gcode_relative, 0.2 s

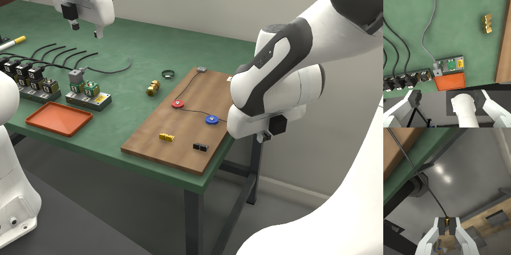R 537 -40 34, 1 0 -100, 88 -48 1, 6. L 467 485 208, 0 0 -100, 0 -100 0, 80. Camera -164 -339 635, 63 47 -61, 59 -81 -1

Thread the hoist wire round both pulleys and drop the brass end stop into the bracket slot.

T1 G91 G1 X-43.2 Y11.1 Z0.2 A-0.2 B0.1 C-11.7 S0.3
T2 G91 G1 X0.3 Y-0.6 Z0.0
